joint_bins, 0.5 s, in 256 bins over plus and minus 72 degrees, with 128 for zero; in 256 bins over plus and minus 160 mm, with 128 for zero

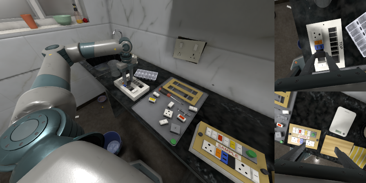R joints 107 69 -77 122 -69 110 -123, 440 -382 1090, 0 0 -100, 0 -100 0, 128. L joints 92 65 -87 111 -87 94 -58, 537 397 940, -1 0 -100, 97 -24 -1, 45. Torso joints 650. Base. Camera 122 45 1377, 59 39 -71, 55 -84 0

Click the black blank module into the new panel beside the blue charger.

128 128 128 128 128 128 128 255 128 128 128 128 128 128 128 70 128 128 128 128
